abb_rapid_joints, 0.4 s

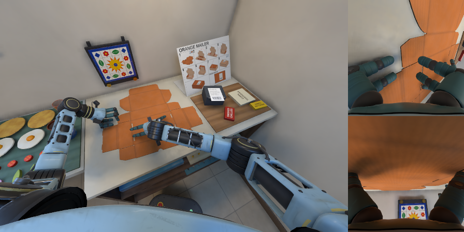R joints 53 -4 -87 77 19 -59 -33, 475 198 14, 54 40 -74, -58 82 2, 112, tips 19 -94 113, 19 95 113, -19 95 113, -19 -94 113. L joints 7 37 15 82 70 -88 100, 483 395 16, 33 -52 -79, 30 -73 61, 40, tips 19 28 112, 19 -28 113, -19 -26 111, -19 28 113. Torso joints 735. Base. Head 8 52. Camera 126 12 578, 61 8 -79, 14 -99 0
T_ROB_R: MoveAbsJ [52.8,-4.4,-87.0,76.7,19.1,-58.8,-33.4], vmax, fine, tool0;
T_ROB_R: g_MoveTo 111.7;
T_ROB_R: Set_thumb [18.6,-93.7,113.4];
T_ROB_R: Set_index [18.6,94.7,112.7];
T_ROB_R: Set_middle [-18.6,94.5,112.9];
T_ROB_R: Set_ring [-18.6,-94.5,113.0];
T_ROB_L: MoveAbsJ [7.3,36.8,15.0,82.0,69.9,-88.4,100.2], vmax, fine, tool0;
T_ROB_L: g_MoveTo 40.2;
T_ROB_L: Set_thumb [18.6,28.1,112.3];
T_ROB_L: Set_index [18.6,-28.3,112.6];
T_ROB_L: Set_middle [-18.6,-26.2,111.5];
T_ROB_L: Set_ring [-18.6,28.3,112.6];
Set_torso [734.9];
Set_base [0.0,0.0,0.0];
Set_head [8.0,52.0];

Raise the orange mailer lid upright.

T_ROB_R: MoveAbsJ [52.3,-3.7,-86.6,76.6,19.7,-56.8,-33.4], vmax, fine, tool0;
T_ROB_R: Set_thumb [20.0,-89.6,117.3];
T_ROB_R: Set_index [18.6,94.4,112.6];
T_ROB_R: Set_middle [-18.6,94.5,113.1];
T_ROB_R: Set_ring [-18.6,-94.5,113.1];
T_ROB_L: MoveAbsJ [-1.6,35.8,19.8,90.9,70.4,-86.1,105.9], vmax, fine, tool0;
T_ROB_L: g_MoveTo 39.9;
T_ROB_L: Set_thumb [18.6,28.3,112.3];
T_ROB_L: Set_index [18.6,-28.3,112.7];
T_ROB_L: Set_middle [-18.6,-30.7,113.7];
T_ROB_L: Set_ring [-18.6,28.9,112.6];
Set_torso [733.8];
Set_base [-0.1,-0.1,0.0];
Set_head [7.9,52.0];
